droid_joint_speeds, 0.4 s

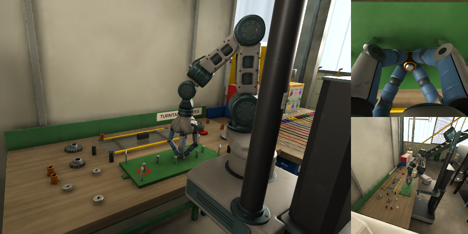R joints 38 -83 -2 148 -1 34 0, 346 57 43, 1 2 -100, 70 71 2, 19, tips 0 -18 158, 19 0 157, 0 20 157, -19 0 157. Torso joints 585. Base. Camera -291 566 443, 77 -56 -30, -57 -82 6

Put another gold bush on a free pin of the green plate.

[-0.04, 0.08, -0.24, -0.34, 0.01, 0.57, -0.03, 0.79, 0.000, -0.016, 0.000, 0.011, 0.000, 0.000, 0.000, 0.011, 0.000, -0.015, 0.000, 0.000, 0.000, 0.000, 0.000, 0.000]
